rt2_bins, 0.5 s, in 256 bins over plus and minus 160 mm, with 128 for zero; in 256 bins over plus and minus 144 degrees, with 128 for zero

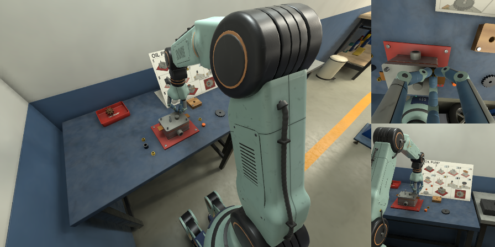R 475 -72 93, 0 1 -100, -43 -91 -1, 7, tips 0 -11 146, 10 6 145, -10 6 145. Camera 47 168 554, 55 -36 -76, -55 -84 0

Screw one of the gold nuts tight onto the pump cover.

0 128 128 128 128 128 88 242 128 128 128 129 129 129 127 128 129
